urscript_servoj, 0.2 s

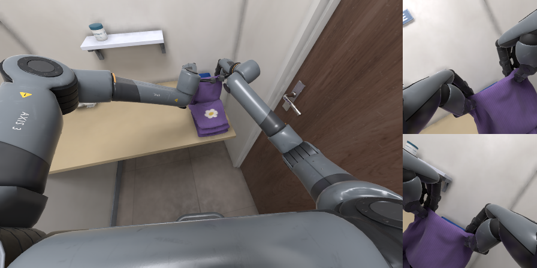R joints 37 29 -26 88 21 -44 33, 760 -132 227, 43 24 -87, 87 13 47, 2, tips 13 34 123, 24 49 125, 6 54 125, -13 49 122. L joints 91 36 -106 86 19 -55 122, 740 -15 224, 48 -11 -87, -87 -13 -47, 0, tips 19 -41 123, 24 -57 126, 6 -55 126, -13 -48 121. Torso joints 685. Base. Head -4 55. Camera 122 -5 629, 57 -4 -82, -7 -100 0
servoj([0.6467, 0.5032, -0.4572, 1.5334, 0.3715, -0.7741, 0.5695]) # right
rq_move(250) # right
set_thumb([0.013, 0.034, 0.123]) # right
set_index([0.024, 0.049, 0.125]) # right
set_middle([0.006, 0.054, 0.125]) # right
set_ring([-0.013, 0.049, 0.122]) # right
servoj([1.5803, 0.6334, -1.8473, 1.5028, 0.3349, -0.9675, 2.1332]) # left
rq_move(255) # left
set_thumb([0.019, -0.041, 0.123]) # left
set_index([0.024, -0.057, 0.126]) # left
set_middle([0.006, -0.055, 0.126]) # left
set_ring([-0.013, -0.048, 0.121]) # left
set_torso([0.685])
set_base([0.000, 0.000, 0.0000])
set_head([-0.0697, 0.9580])

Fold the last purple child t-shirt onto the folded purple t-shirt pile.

servoj([0.6030, 0.5092, -0.4537, 1.5806, 0.3529, -0.7785, 0.5785]) # right
rq_move(255) # right
set_thumb([0.022, 0.075, 0.102]) # right
set_index([0.021, 0.024, 0.112]) # right
set_middle([0.006, 0.040, 0.118]) # right
set_ring([-0.012, 0.048, 0.121]) # right
servoj([1.5731, 0.6424, -1.8540, 1.5444, 0.3148, -0.9975, 2.1562]) # left
set_thumb([0.019, -0.057, 0.116]) # left
set_index([0.023, -0.042, 0.120]) # left
set_middle([0.006, -0.047, 0.122]) # left
set_torso([0.684])
set_base([0.000, 0.000, -0.0003])
